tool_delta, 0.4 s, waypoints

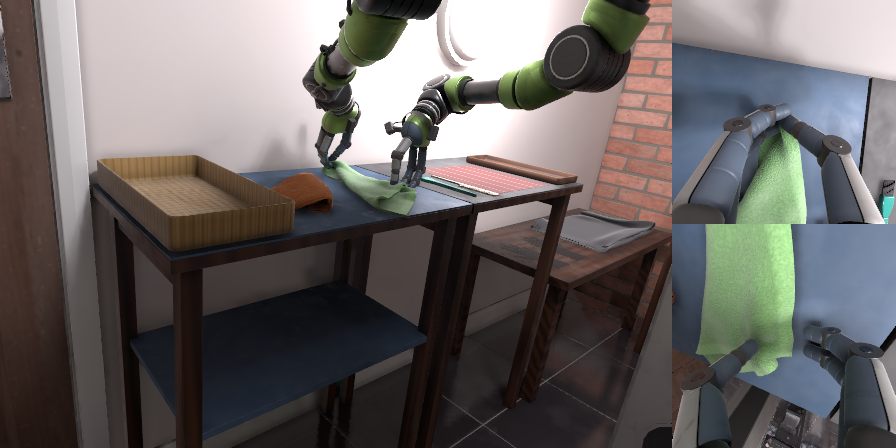R 166 222 998, -20 94 -28, 55 34 76, 48, tips 0 -37 145, 12 28 146, -12 28 145. L 5 207 1106, -14 90 41, 77 -17 62, 0, tips 0 3 144, 12 0 147, -12 -10 147. Base. Camera 1026, 3 32 95, 100 -9 0

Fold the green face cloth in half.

R499516493500500500502t500506501i500507502m500507501 L500500500t500493497i500508496m500508497 B500500500
